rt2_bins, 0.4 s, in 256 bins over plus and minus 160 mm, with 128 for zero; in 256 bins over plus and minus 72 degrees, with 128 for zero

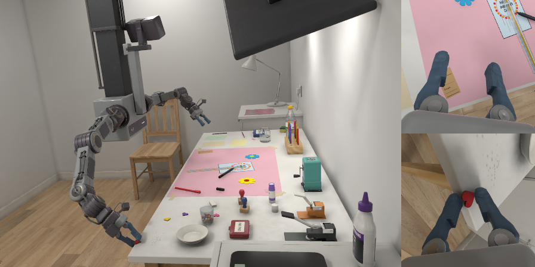R 269 -660 10, 71 0 -71, 71 0 71, 18. L 383 298 196, 64 -30 -71, -42 -91 0, 50. Base. Camera 711 -1605 612, -18 95 -24, 98 16 -9

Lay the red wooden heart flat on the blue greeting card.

0 128 128 126 128 128 128 255 128 128 128 128 128 128 80 128 128 128
